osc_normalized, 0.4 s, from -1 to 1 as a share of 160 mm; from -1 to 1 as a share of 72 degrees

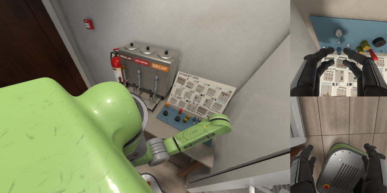R 224 -235 436, -3 -15 -99, -89 -45 9, 126, tips 18 -74 147, 18 74 147, -18 74 147, -18 -74 147. L 588 152 869, 45 23 -86, -46 89 0, 22, tips 18 19 146, 18 -19 147, -18 -19 146, -18 19 146. Base. Head 58 46. Camera 75 68 1501, 37 59 -72, 85 -53 0

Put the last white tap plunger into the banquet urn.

[0.000, 0.000, 0.000, 0.000, 0.000, 0.000, -1.00, 0.000, 0.000, 0.000, 0.000, 0.000, 0.000, 0.000, 0.000, 0.000, 0.000, 0.000, 0.000, 0.003, -0.008, 0.001, 0.000, 0.000, 0.000, 0.65, 0.000, 0.000, 0.000, 0.000, 0.000, 0.000, 0.000, 0.000, 0.000, 0.000, 0.000, 0.000, 0.000, 0.000, 0.000, 0.000, 0.000]
